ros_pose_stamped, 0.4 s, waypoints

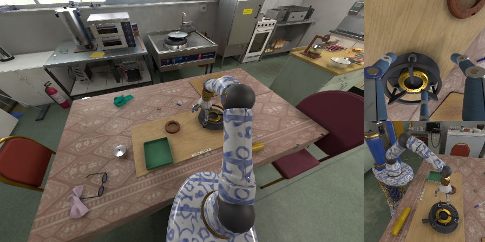R 637 54 154, 10 3 -99, 94 32 10, 123, tips 0 -72 148, 59 34 148, -59 35 148. Base. Camera 17 157 795, 64 5 -77, 8 -100 0
pose: {position: {x: 0.6372, y: 0.0539, z: 0.1545}, orientation: {x: 0.580, y: 0.813, z: 0.040, w: 0.030}}
gripper: {position: 0.1234}
thumb: {thumb_x: 0.0000, thumb_y: -0.0719, thumb_z: 0.1478}
index: {index_x: 0.0593, index_y: 0.0342, index_z: 0.1480}
middle: {middle_x: -0.0594, middle_y: 0.0346, middle_z: 0.1480}
base: {forward: 0.0000, left: 0.0000, turn_left: 0.000}

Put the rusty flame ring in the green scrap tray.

pose: {position: {x: 0.6100, y: 0.1982, z: 0.1199}, orientation: {x: 0.578, y: 0.816, z: 0.013, w: 0.013}}
gripper: {position: 0.1328}
thumb: {thumb_x: 0.0000, thumb_y: -0.0744, thumb_z: 0.1463}
index: {index_x: 0.0645, index_y: 0.0373, index_z: 0.1463}
middle: {middle_x: -0.0645, middle_y: 0.0374, middle_z: 0.1466}
